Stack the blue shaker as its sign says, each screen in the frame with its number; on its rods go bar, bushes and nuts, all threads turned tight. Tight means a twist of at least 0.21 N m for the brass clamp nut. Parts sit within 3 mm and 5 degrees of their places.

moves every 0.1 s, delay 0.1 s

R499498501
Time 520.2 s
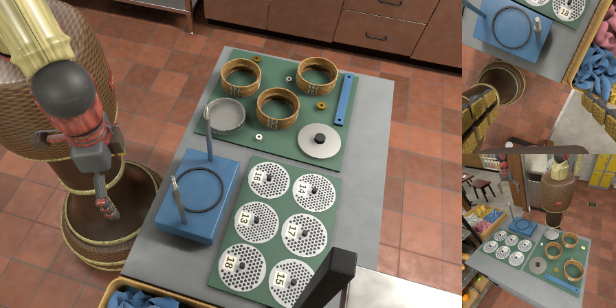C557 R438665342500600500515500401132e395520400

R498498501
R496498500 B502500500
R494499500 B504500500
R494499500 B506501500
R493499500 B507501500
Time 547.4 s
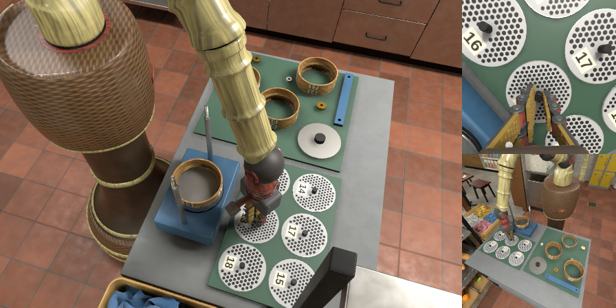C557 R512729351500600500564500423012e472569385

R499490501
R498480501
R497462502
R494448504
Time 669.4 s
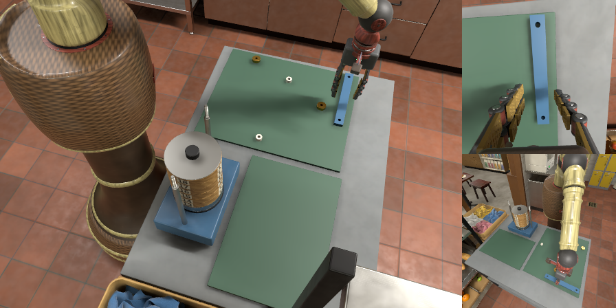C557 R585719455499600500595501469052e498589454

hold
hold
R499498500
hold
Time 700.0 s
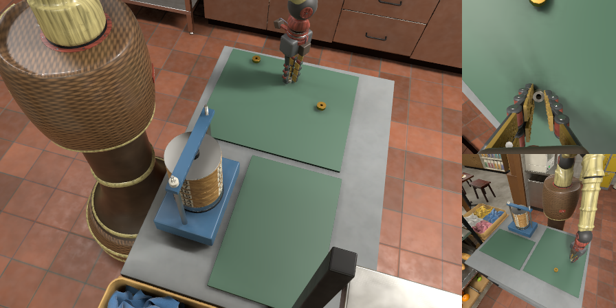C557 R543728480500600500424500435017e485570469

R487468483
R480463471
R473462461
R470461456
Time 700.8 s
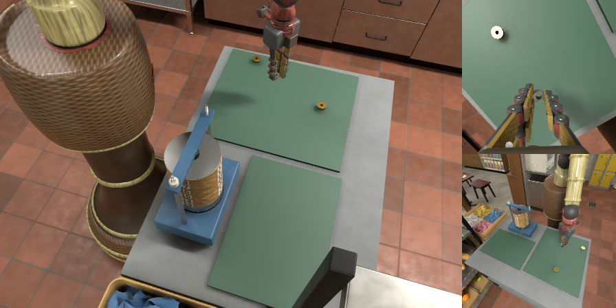C557 R525699454501600501424501435017e464541452

R469461455
R469461455
R468461455
R468461456
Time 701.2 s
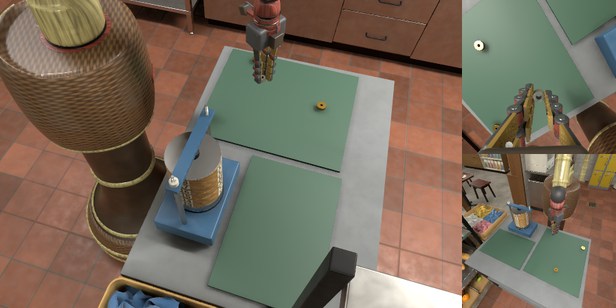C557 R514686438501600501424501435017e453531445

R469461456
R469461456
R469461456
R469461456
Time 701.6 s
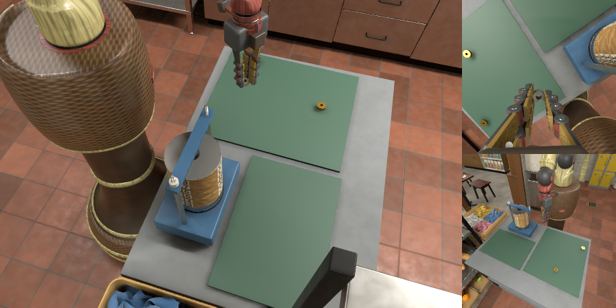C557 R502670420501600501424501435017e437520439

R469460456
R469461457
R471464460
R476475467
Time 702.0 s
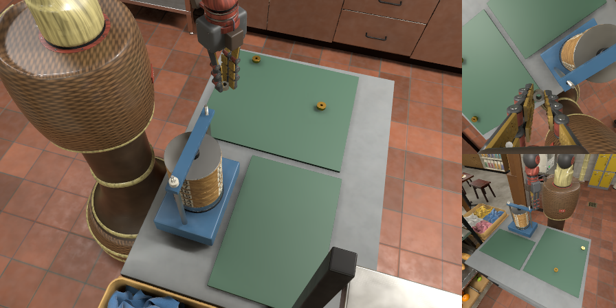C557 R489654402501600501424501435017e421513437

R482486475
R489499485
R495507494
R498508499
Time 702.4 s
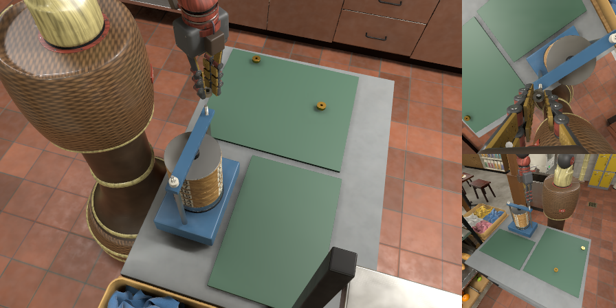C557 R482648391500600501424500435017e416511436

R498503500
R498500501
hold
hold
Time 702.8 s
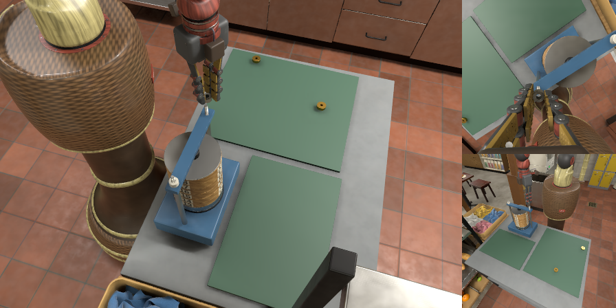C557 R482651390500600500424500435017e417512435

hold
hold
R499498501
R498497502
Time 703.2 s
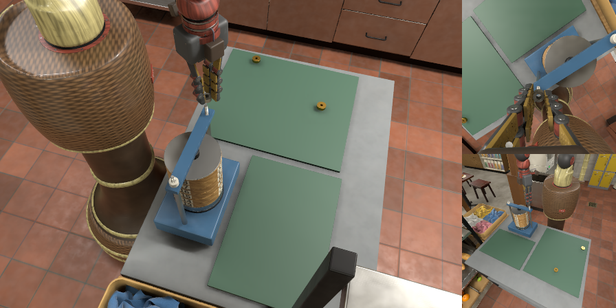C557 R482651390500600500424500435017e418512435

R498497503
hold
hold
hold
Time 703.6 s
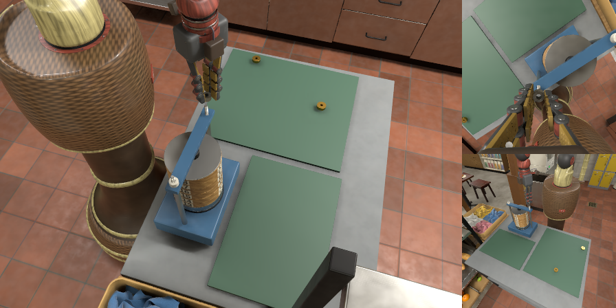C557 R481651391500600500424500435017e417512435

R496503503
R495507505
R495511504
R498511502
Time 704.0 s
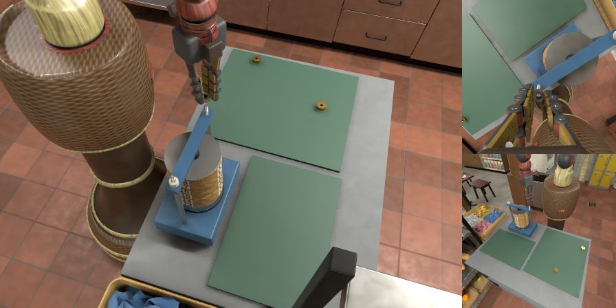C557 R481653392500600500424500435017e417512435

R498510501
R499508501
R498506501
R498504501
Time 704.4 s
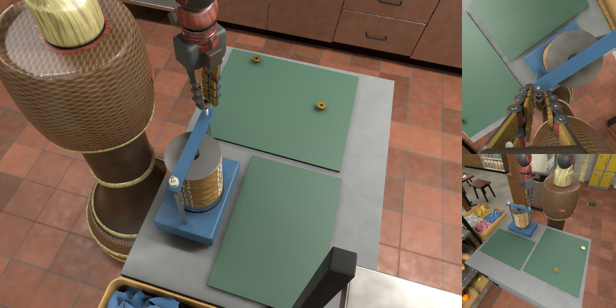C557 R480658392499600500424500435017e420514433

R499501501
R499500501
hold
hold
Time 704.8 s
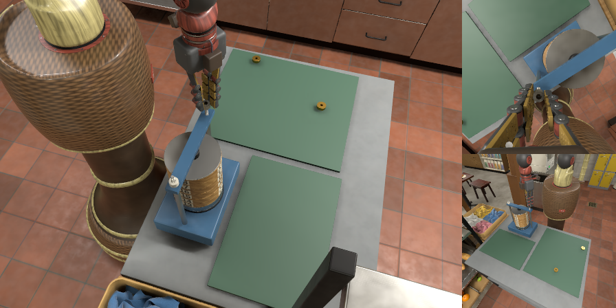C557 R480659392500600500424500435017e421514433

R499502501
R498507501
R498511501
R498512501
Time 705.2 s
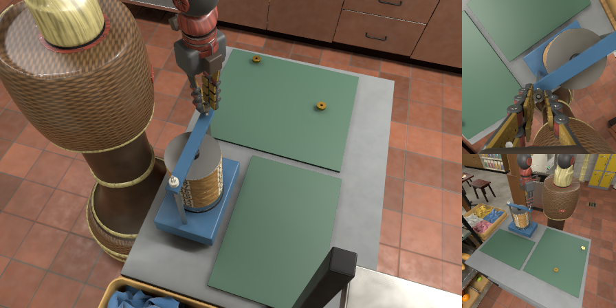C557 R480661392500600500424500435017e422515432

R499510501
R499507501
hold
hold
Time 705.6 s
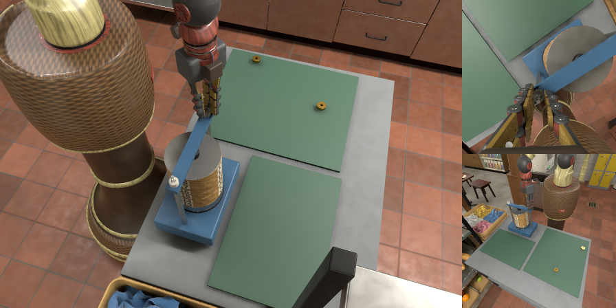C557 R480665392499600500424500435017e424517430

hold
R499499500500500500517
hold
hold
hold
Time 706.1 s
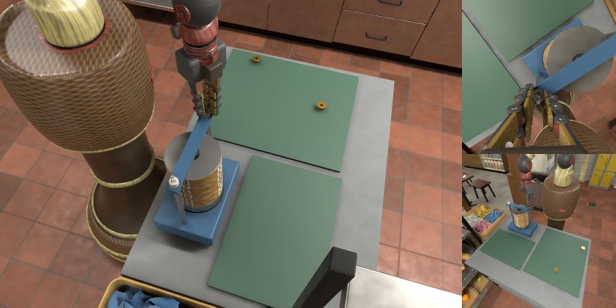C557 R480666392499600500424500435018e425517430

hold
hold
R498498502
hold
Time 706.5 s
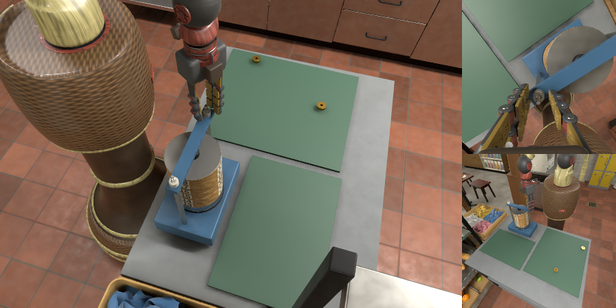C557 R480666392499600500424500435034e424517430

R499494501
R499488501
R500476501
R501462503
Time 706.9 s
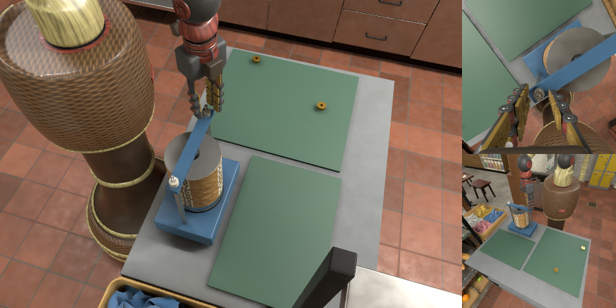C557 R481661392500600500424500435034e422515432

R508459508
R517467514500498500500
R527488520500494500516
R537509525500489500500
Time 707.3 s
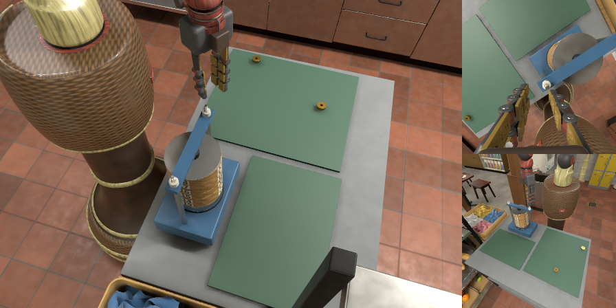C557 R485649396500600500426500433034e417512437

R541527528501486500500
R542535529501485500500
R541538529500485499500
R539538529500484499500
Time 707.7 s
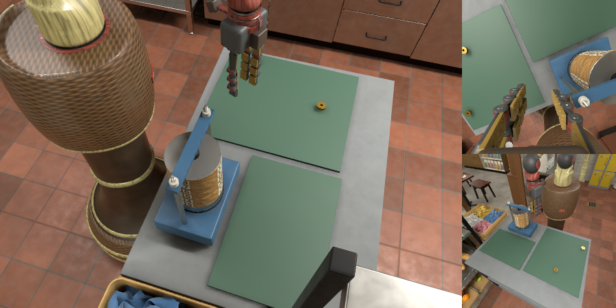C557 R503660407499600500440499420048e431517436

R539538529500484499500
R540538529501484499500
R541539529501485498500
R541539529500485498500
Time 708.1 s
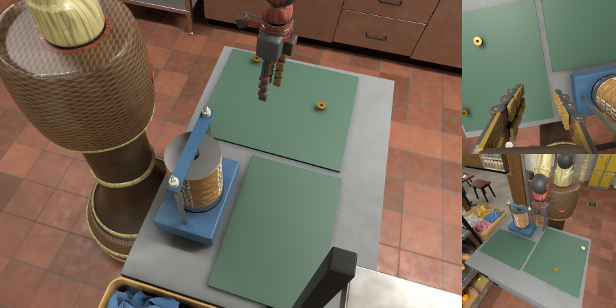C557 R520676419498600500459499409050e450528436

R541538529500484498500
R540538530501484499500
R540538529501484499500
R540539529500484499500
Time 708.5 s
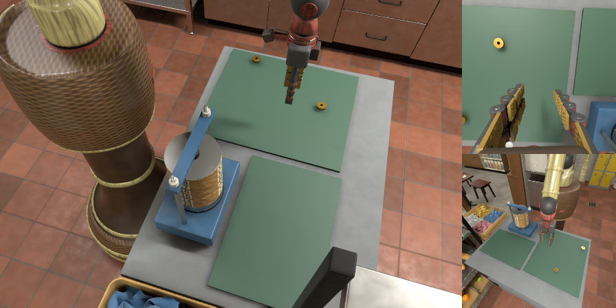C557 R538693431499600500480500402050e468542440

R541538528500484498500
R540539528500485498500
R539536527501485498500
R536534526501486499500
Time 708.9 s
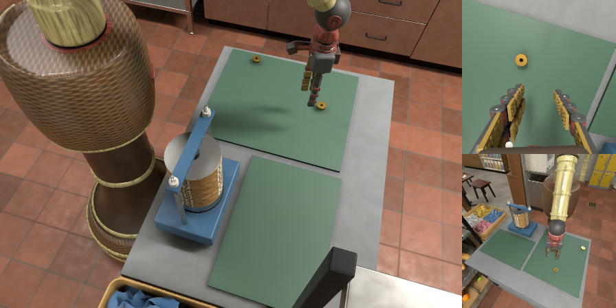C557 R557711444499600500505500400050e485564448

R528527520500489499500
R518518513500493498500
R509508506500496498500
R503502502
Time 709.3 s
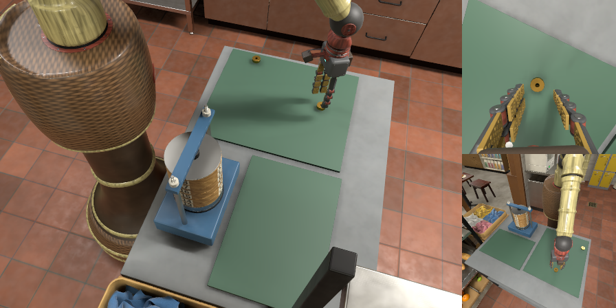C557 R566719450499600499517499401050e491575451

hold
hold
hold
hold
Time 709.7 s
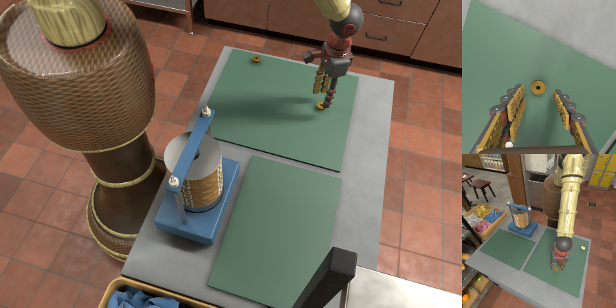C557 R566720450500600499517499401050e491576451

hold
R499498499
hold
hold
hold
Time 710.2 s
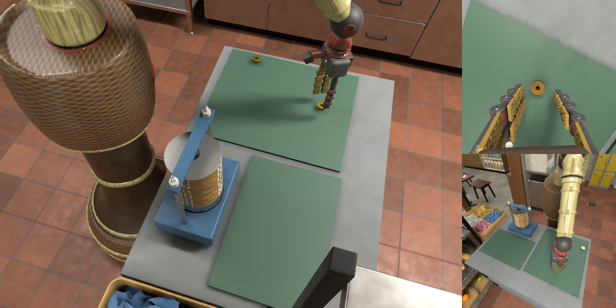C557 R566720450500600499517499401050e491576451

R499504500
R500509501
R500516501
R501518501500499500460
R499517501500499500460
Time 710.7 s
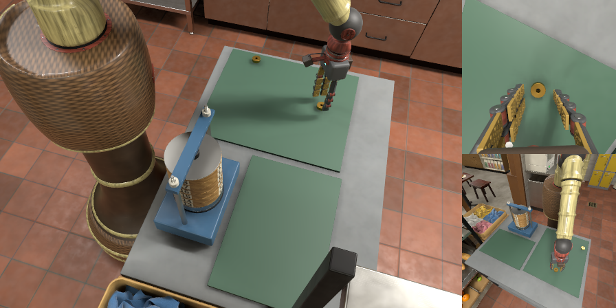C557 R567724450500600499517499401050e493579451

R499511501500500499460
R499504500
hold
R499498500501500500460
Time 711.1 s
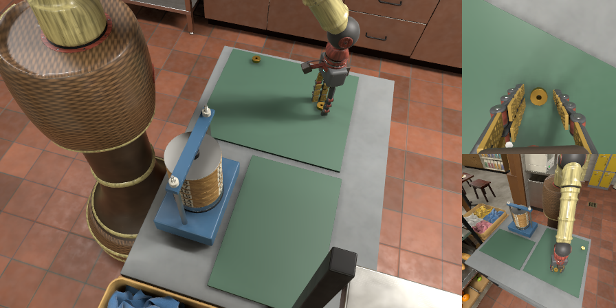C557 R567730450500600499517499402044e494583451

R499498500501500500460
R499499500500500500500
hold
R499499500
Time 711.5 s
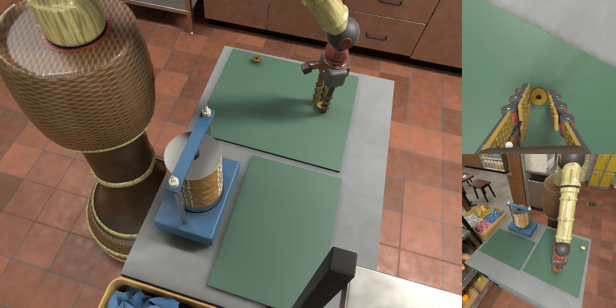C557 R567730450500600500517500402028e494584451

hold
hold
R499491500
R498482498
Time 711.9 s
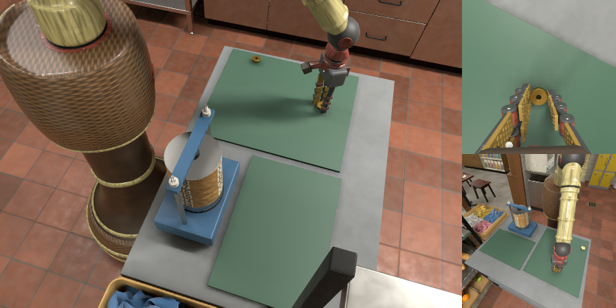C557 R567730450500600500517500402028e494584451

R492472492500498500500
R483468484500495500500
R472465472500491500500
R465464462500488501500
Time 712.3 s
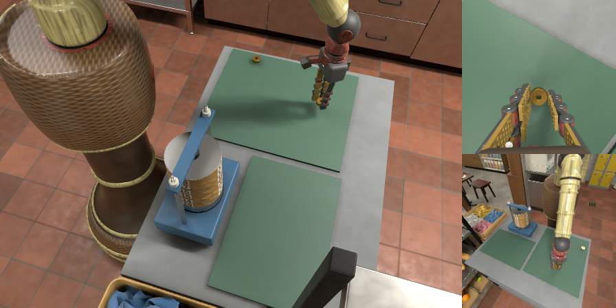C557 R564721447501600500521500402027e491574449

R460464458500486501500
R460464457500485501500
R459465457499485501500
R459465457499486501500
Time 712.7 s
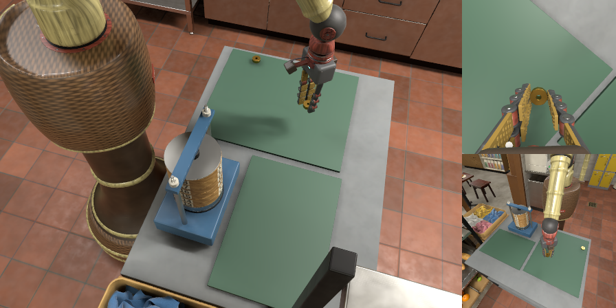C557 R549707431501600500539500408027e480557440

R459464458499486501500
R459463458500485501500
R459464458500485501500
R459465457499486501500
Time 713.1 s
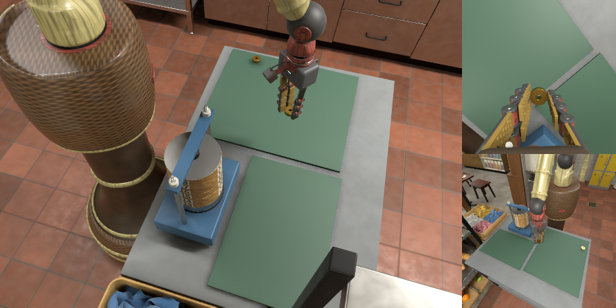C557 R532692413501600500557500418027e466543432

R459464457499486501500
R459464458499485501500
R459464458499485501500
R459464458499486502500
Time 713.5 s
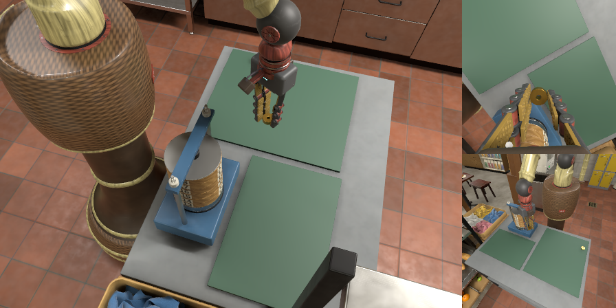C557 R516678396501600501573499431027e451531425

R459463457499486501500
R459464457499485501500
R458465457499485501500
R456468457499486501500
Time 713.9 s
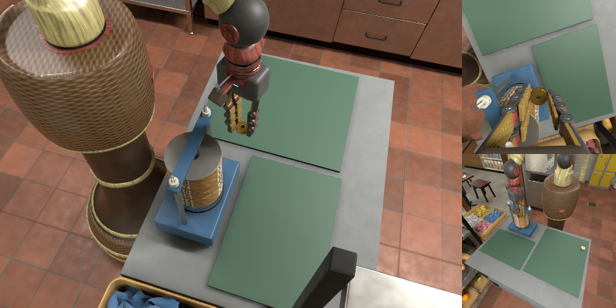C557 R499664378501600500585499448027e436523422

R454472456500488501500
R453478457500491501500
R453484459499495501500
R457489463
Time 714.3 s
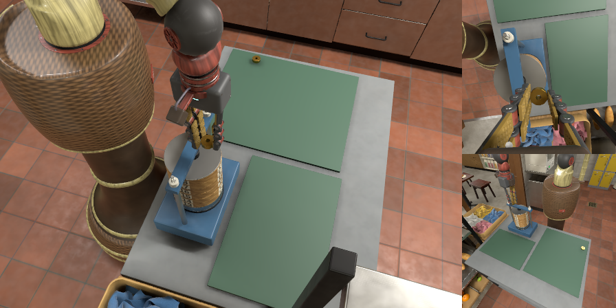C557 R479653358501600501593499464027e422517418

R467494473
R480497484
R490498493
hold
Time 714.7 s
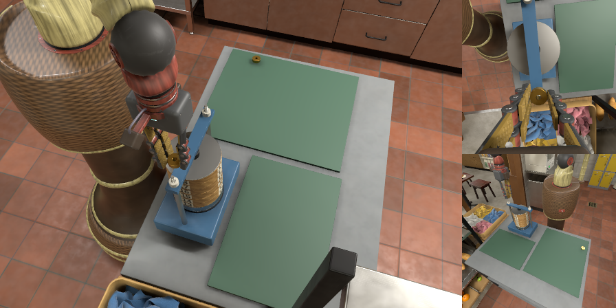C557 R467651348501600500594499465027e419517415

R498498500
hold
hold
hold
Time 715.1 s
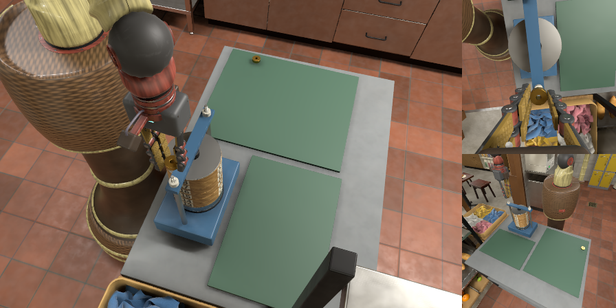C557 R467651347500600500594500465027e418517415

hold
R498498502
hold
hold
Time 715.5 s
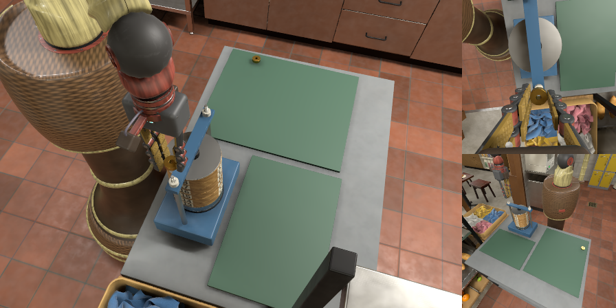C557 R467651347500600500594500465027e418517415

hold
R497502496
R496506492
R497511494
R499511498
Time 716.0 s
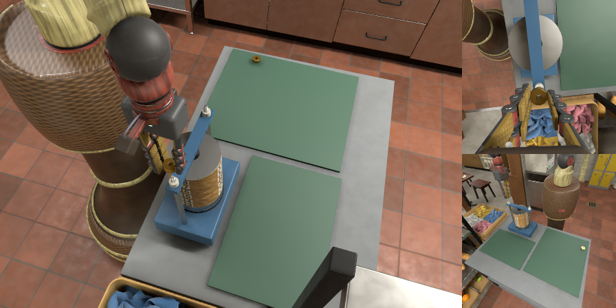C557 R466652346500600500594500465027e419518413

R499509501
R498506502
R498505502
R498505501
